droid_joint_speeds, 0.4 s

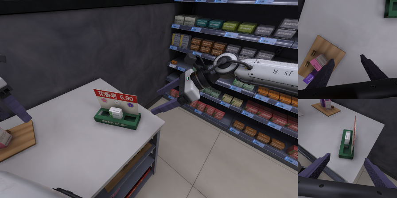R joints 100 19 -104 81 -43 46 -53, 496 108 189, -6 73 -68, 100 9 0, 108. L joints 66 113 -63 104 -82 93 6, 251 594 174, -1 2 -100, 22 -97 -3, 83. Torso joints 402. Base. Head 19 42. Camera 149 27 518, 70 24 -67, 33 -95 0

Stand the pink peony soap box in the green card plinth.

[0.00, 0.00, 0.00, 0.00, 0.00, 0.00, 0.00, 0.15, -0.04, 0.08, -0.10, -0.27, 0.01, -0.10, 0.91, 0.35, 0.001, 0.000, 0.000, 0.000, 0.00, 0.00]
